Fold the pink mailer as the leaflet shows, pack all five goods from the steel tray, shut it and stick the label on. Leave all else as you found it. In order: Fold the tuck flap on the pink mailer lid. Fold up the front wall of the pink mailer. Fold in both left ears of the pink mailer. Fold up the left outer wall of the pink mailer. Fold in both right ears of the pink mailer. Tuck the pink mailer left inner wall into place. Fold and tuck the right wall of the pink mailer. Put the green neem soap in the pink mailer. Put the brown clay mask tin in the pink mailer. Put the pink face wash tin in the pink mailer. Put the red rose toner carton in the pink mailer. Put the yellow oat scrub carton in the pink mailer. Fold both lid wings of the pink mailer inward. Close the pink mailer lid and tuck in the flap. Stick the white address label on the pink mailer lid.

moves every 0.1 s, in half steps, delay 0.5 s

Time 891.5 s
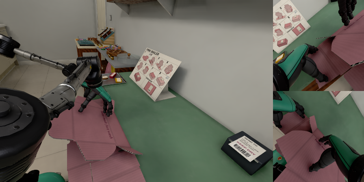C529 R460592364465590473572544554096t515488623i521606624m505613625r487607622l472604602e462537278 L449614407508599488403505476096t516514621i521394624m504395625r487393622l472396602e339546417

R494410445514500481500e511466438
R505404454515500476500
R513402462516500475500 Lt501494501
R512404464518500476500
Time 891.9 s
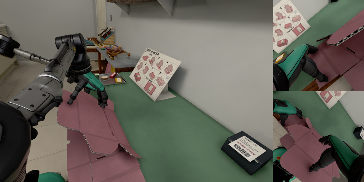C529 R456572352474595481575532557096t515488623i521606624m504607625r487607622l472604602e467530264 L449614407509599489403506476096t516514621i521394624m504395625r487393622l472396602e339546417

R508412463518500476500 Lm499502501
R510428477516500475500
R515444494515500476500
R512470504510500487500
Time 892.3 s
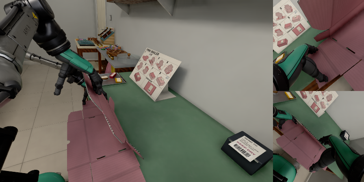C529 R457551341491599493579511560096t515488623i521606624m504607625r487607622l472604602e469523251 L449614407509599489403506476096t515514621i521394624m504394625r487393622l472396602e339546417

hold
hold
hold
R503502502
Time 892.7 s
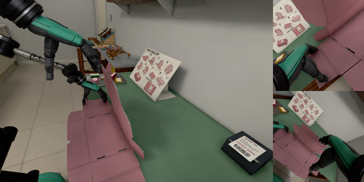C529 R460535336510599507579488560096t515488623i521606624m504607625r487607622l472604602e469517244 L449613407508599489403505476096t515514621i521394624m504394625r487393622l472396602e339546417

hold
hold
hold
Lm500502501
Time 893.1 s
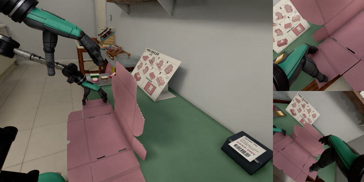C529 R460533336511599509579486560096t515488623i521606624m504607625r487607622l472604602e469517243 L449614407508599488403505476096t515514621i521394624m504394625r487393622l472396602e339546417

hold
hold
hold
Lm500501501
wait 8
Lm499500501
hold
hold
hold
hold
hold
hold
hold
Lt501494501
hold
hold
Lm499500500
hold
hold
hold
hold
Lm500499500
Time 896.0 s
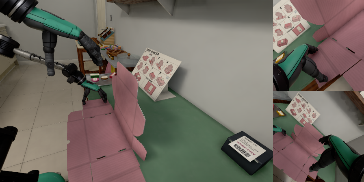C529 R460533336511599509579486560096t515488623i521606624m504607625r487607622l472604602e469517243 L449613407508599488403505476096t515514621i521394624m504394626r487393622l472396602e339546417

Lm500499500
Lt501494502m500500501
Lm500500501
hold
Lm500499500
hold
hold
Lt501494501
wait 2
